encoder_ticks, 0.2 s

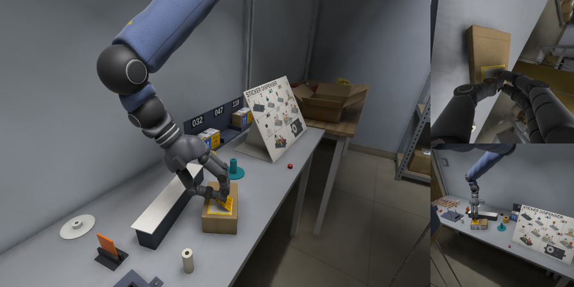R joints 86 14 -124 83 -75 29 -37, 617 -89 101, -57 -12 -82, -80 -17 58, 0, tips 0 -9 176, 15 7 177, -15 9 178. Torso joints 911. Base. Camera 487 318 458, 28 -85 -45, -95 -30 -3
3025,2206,633,2992,1199,2382,1627,0,0,-9,176,15,7,177,-15,9,178,911,0,0,2048

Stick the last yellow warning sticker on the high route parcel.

3016,2196,628,2968,1201,2383,1616,0,0,-7,176,15,6,176,-15,7,177,911,0,0,2048
